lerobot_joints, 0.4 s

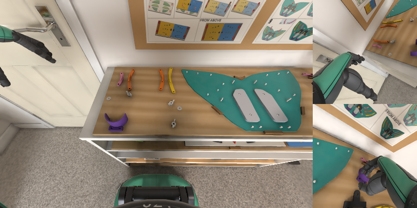R joints 78 85 -60 59 92 -58 -11, 499 -704 87, -1 0 -100, 95 -31 -1, 24, tips 15 27 124, 24 66 125, 6 66 125, -10 40 66, -22 39 60. L joints 26 61 24 121 85 -100 -6, 429 348 191, 0 0 -100, -85 53 0, 96, tips 15 12 123, 21 -106 124, 4 -106 125, -13 -107 122, -28 -104 102. Torso joints 180. Base. Head 0 43. Camera 170 0 392, 58 0 -82, 0 -100 0
{"right_j1.pos": 77.5, "right_j2.pos": 85.4, "right_j3.pos": -60.0, "right_j4.pos": 58.9, "right_j5.pos": 91.5, "right_j6.pos": -58.1, "right_j7.pos": -10.7, "right_grip.pos": 25, "right_thumb_x.pos": 15.0, "right_thumb_y.pos": 26.9, "right_thumb_z.pos": 124.2, "right_index_x.pos": 23.6, "right_index_y.pos": 66.1, "right_index_z.pos": 125.2, "right_middle_x.pos": 6.1, "right_middle_y.pos": 66.3, "right_middle_z.pos": 125.1, "right_ring_x.pos": -9.9, "right_ring_y.pos": 40.2, "right_ring_z.pos": 66.3, "right_little_x.pos": -21.5, "right_little_y.pos": 39.0, "right_little_z.pos": 59.9, "left_j1.pos": 25.5, "left_j2.pos": 61.4, "left_j3.pos": 24.3, "left_j4.pos": 121.0, "left_j5.pos": 85.5, "left_j6.pos": -99.5, "left_j7.pos": -5.7, "left_grip.pos": 100, "left_thumb_x.pos": 15.1, "left_thumb_y.pos": 12.0, "left_thumb_z.pos": 123.1, "left_index_x.pos": 21.1, "left_index_y.pos": -105.7, "left_index_z.pos": 124.2, "left_middle_x.pos": 4.0, "left_middle_y.pos": -106.2, "left_middle_z.pos": 125.3, "left_ring_x.pos": -12.5, "left_ring_y.pos": -106.9, "left_ring_z.pos": 121.5, "left_little_x.pos": -28.1, "left_little_y.pos": -104.4, "left_little_z.pos": 102.2, "t1.pos": 179.6, "forward.pos": 0.0, "left.pos": 0.0, "turn_left.pos": 0.0, "pan.pos": 0.0, "tilt.pos": 42.9}

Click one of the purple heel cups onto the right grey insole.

{"right_j1.pos": 84.1, "right_j2.pos": 79.9, "right_j3.pos": -66.4, "right_j4.pos": 48.7, "right_j5.pos": 86.2, "right_j6.pos": -56.1, "right_j7.pos": -5.2, "right_grip.pos": 25, "right_thumb_x.pos": 15.1, "right_thumb_y.pos": 27.1, "right_thumb_z.pos": 124.2, "right_index_x.pos": 23.3, "right_index_y.pos": 66.0, "right_index_z.pos": 124.9, "right_middle_x.pos": 6.5, "right_middle_y.pos": 65.9, "right_middle_z.pos": 124.8, "right_ring_x.pos": -9.1, "right_ring_y.pos": 40.2, "right_ring_z.pos": 65.9, "right_little_x.pos": -21.3, "right_little_y.pos": 39.0, "right_little_z.pos": 60.0, "left_j1.pos": 25.5, "left_j2.pos": 61.3, "left_j3.pos": 24.3, "left_j4.pos": 121.0, "left_j5.pos": 85.5, "left_j6.pos": -99.6, "left_j7.pos": -5.7, "left_grip.pos": 100, "left_thumb_x.pos": 15.1, "left_thumb_y.pos": 12.0, "left_thumb_z.pos": 123.1, "left_index_x.pos": 21.1, "left_index_y.pos": -105.7, "left_index_z.pos": 124.2, "left_middle_x.pos": 4.0, "left_middle_y.pos": -106.2, "left_middle_z.pos": 125.3, "left_ring_x.pos": -12.5, "left_ring_y.pos": -106.9, "left_ring_z.pos": 121.5, "left_little_x.pos": -28.1, "left_little_y.pos": -104.4, "left_little_z.pos": 102.2, "t1.pos": 179.6, "forward.pos": 0.0, "left.pos": 0.0, "turn_left.pos": 0.0, "pan.pos": 0.0, "tilt.pos": 42.7}
